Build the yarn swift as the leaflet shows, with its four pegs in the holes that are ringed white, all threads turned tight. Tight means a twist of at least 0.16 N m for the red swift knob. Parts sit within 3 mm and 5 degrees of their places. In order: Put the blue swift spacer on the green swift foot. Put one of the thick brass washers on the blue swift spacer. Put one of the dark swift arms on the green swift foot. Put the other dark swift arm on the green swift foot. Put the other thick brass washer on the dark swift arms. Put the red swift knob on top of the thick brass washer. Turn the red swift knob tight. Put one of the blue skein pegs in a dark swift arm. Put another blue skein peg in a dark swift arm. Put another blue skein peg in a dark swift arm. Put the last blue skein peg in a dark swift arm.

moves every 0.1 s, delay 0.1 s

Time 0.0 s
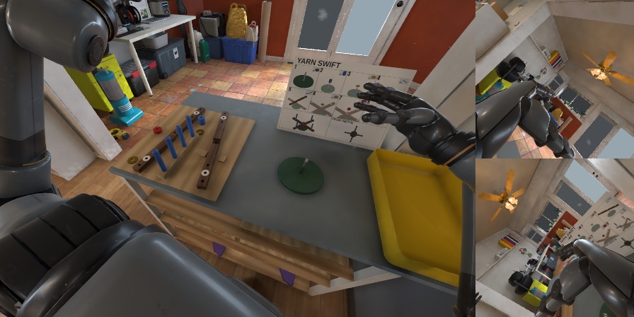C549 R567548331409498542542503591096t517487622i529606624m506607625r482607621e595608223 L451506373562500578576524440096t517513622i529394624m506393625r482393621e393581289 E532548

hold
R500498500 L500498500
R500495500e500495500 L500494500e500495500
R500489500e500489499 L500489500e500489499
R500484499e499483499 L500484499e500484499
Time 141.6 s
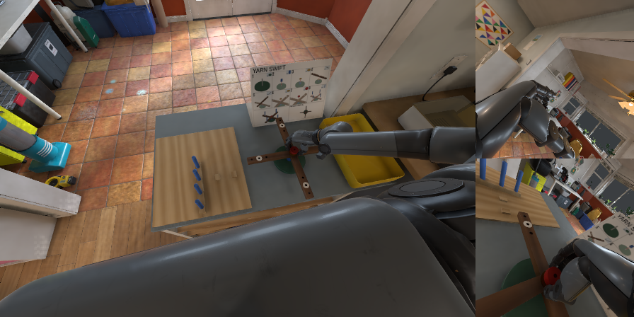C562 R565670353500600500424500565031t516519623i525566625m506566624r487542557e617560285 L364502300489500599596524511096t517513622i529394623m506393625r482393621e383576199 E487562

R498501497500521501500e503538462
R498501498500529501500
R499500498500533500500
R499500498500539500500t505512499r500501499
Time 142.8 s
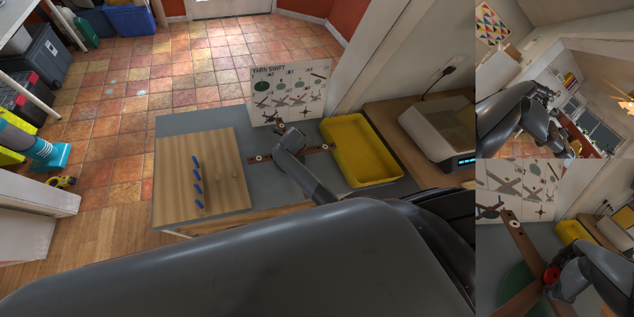C562 R565670354499600500585500552031t517519624i525567625m506566624r486543556e578616257 L364502300489500599596524511096t517513622i529394623m506393625r482393621e382576200 E487562

R496500501499562499500e450502545
R496500501499549499500t501506499i500496499m500497499e462497537
R496500501499525500500t500501500i500499500m500499500
Rt500498500i500501500m500500499
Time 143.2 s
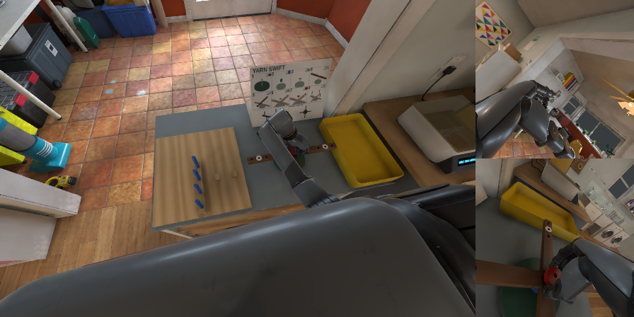C562 R565670353500600500595500467031t517519624i525568625m506567625r486543556e557618274 L364502300489500599596524511096t517513622i529394623m506393625r482393621e383576200 E487562

R497500502500501500500t501497500m500500499
Rt501497500i500501500m500501500
Rt500497500i500502500m500502500
R498500501t500493500i501510500m500510500r500499503
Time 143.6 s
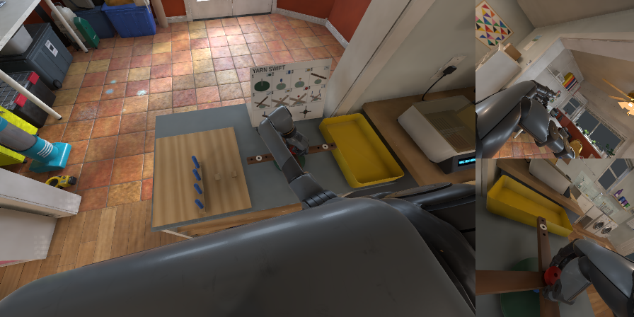C562 R564670354501600500594499465036t518516624i526570625m506569625r486543556e557618275 L364502300489499599596524511096t517513622i529394623m506393625r482393621e382576200 E487562

Rt500496500i501511499m500512499r500499505
Rt499500500r500499505
Ri500502500m500503500r500499505
Ri500499500m500499500r500499505
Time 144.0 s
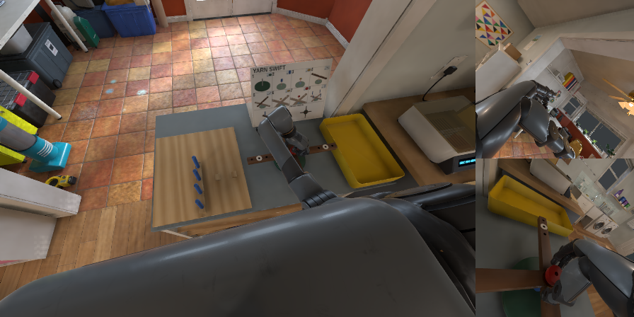C562 R564670354500600500594500465051t517513624i527581624m506581624r487542561e557618274 L364502300489500599596524511096t517513622i529394623m506393625r482393621e383576200 E487562

Rt500501500r500499504
Rm500498500r500499503
Ri500499500
hold
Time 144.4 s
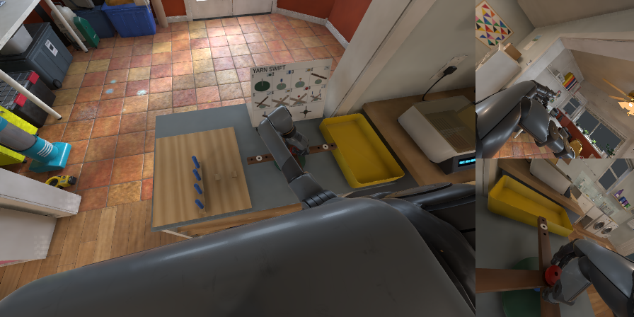C562 R564670354500600500594500465048t517514624i526579625m506579624r487540566e557618274 L364502300489500599596524511096t517513622i529394623m506393625r482393621e383576200 E487562

R500500500500489500500r500500501
R500500501500466500500
R501500501500447500500
R501499500501440500500e556494461
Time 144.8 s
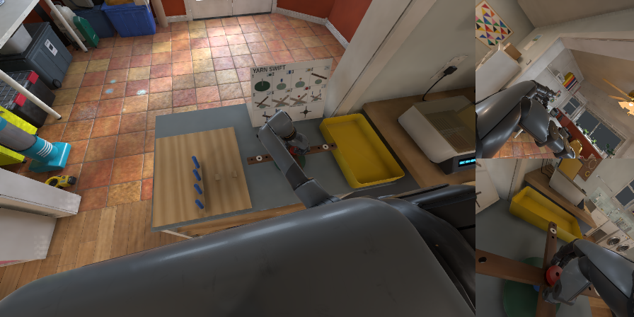C562 R564670354500600500600500497047t517514624i526578625m506578624r487540567e562618270 L364502300489500599596524511096t517513622i529394623m506393625r482393621e383576199 E487562

R500500499501439500500
R500500499501438500500e563476469
R500500499501438500500
R499500499500439501500e561459487
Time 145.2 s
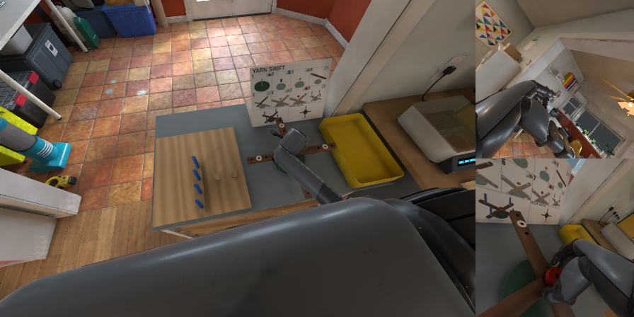C562 R564671354501600500556499583047t517514624i526578625m506578624r487540567e592610254 L364502300489499599596524511096t517513622i529394623m506393625r482393621e383577200 E487562

R499500499500439501500
R499500499501439501500e555441518
R500499499501444501500
R501499500500456501500
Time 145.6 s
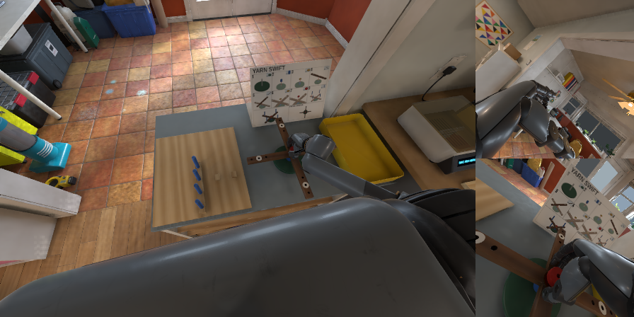C562 R563671353501600500471500596047t517514624i526578625m506578624r487540567e614587261 L364502300489499599596524511096t517513622i529394623m506393625r482393621e383577200 E487562

R501499501500466502500
R500499500500469501500
R502498500500474501500e502457541
R503498501500481500500
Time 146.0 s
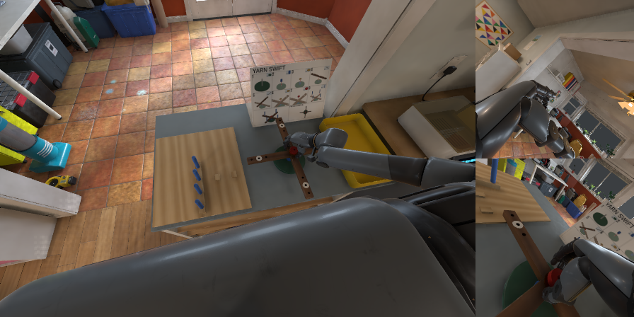C562 R564671353500600500431500573047t517514624i526578625m506578624r487540567e618567277 L364502300488500599596524511096t517513622i529394623m506393625r482393621e383576200 E487562

R502499500500487500500e495473528
R502499501499489500500e493478525
R502499500499489500500
R500499500500488500500
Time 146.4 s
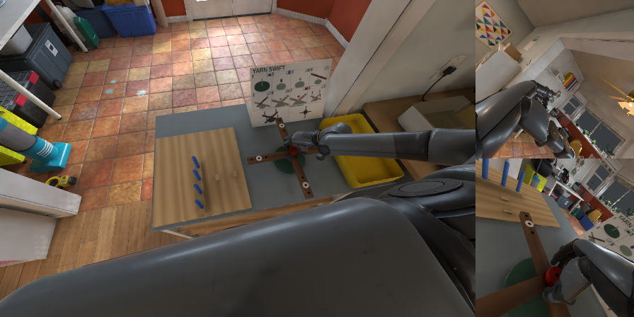C562 R565671353500600500421500561047t517514624i526578625m506578624r487540567e616560286 L364502300488500599596524511096t517513622i529394623m506393625r482393621e383577200 E487562

R499499500500488500500
R498499499499488500500
R500499499499488500500
R500500500500488500500
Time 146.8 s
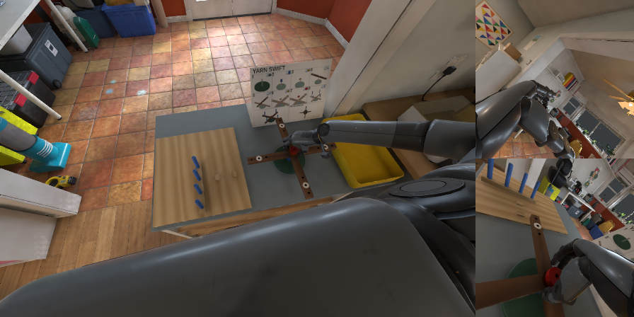C562 R564671353500600500410500544047t517514624i526578625m506578624r487540567e615561288 L364502300489500599596524511096t517513622i529394623m506393625r482393621e383577200 E487562

R501500500500481500500
R500500500500464500500
R501500499500449500500
R500500500500442500500
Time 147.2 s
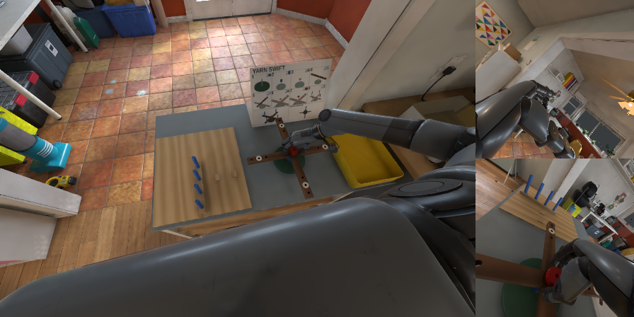C562 R564671353499600500400499496047t517514624i526578625m506578624r487540567e611569291 L364502300489500599596524511096t517513622i529394623m506393625r482393621e383577200 E487562

R500500501500440499500
R499499501500439499500e465514534
R500499500500446499500t500504500i500496500m500497500
R500499501500469499500t500505500i500495500m500496500
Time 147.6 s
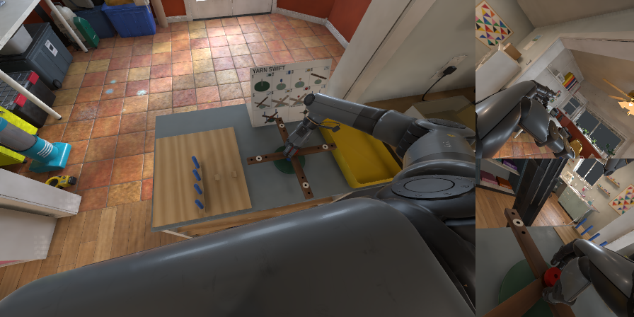C562 R564670352498600500437499422046t517515624i526578625m506578624r487540567e598576303 L364502300488500599596524511096t517513622i529394623m506393625r482393621e383577199 E487562

R501500500500489498500t500505500m500496500
Rt500499500i500495500m500496500
Ri500495500m500496500
Ri500495500m500496500
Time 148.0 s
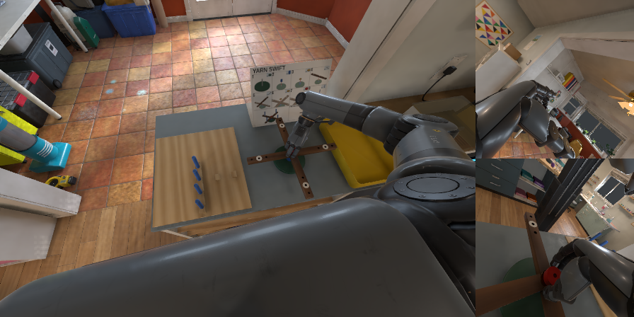C562 R564670353500600500445500416039t517517624i526571625m506572624r487540567e596576305 L364502300489500599596524511096t517513622i529394623m506393625r482393621e382577200 E487562

Ri500495500m500496500
Ri500495500m500496500
Ri500495500m500496501
Ri500501500m500496501
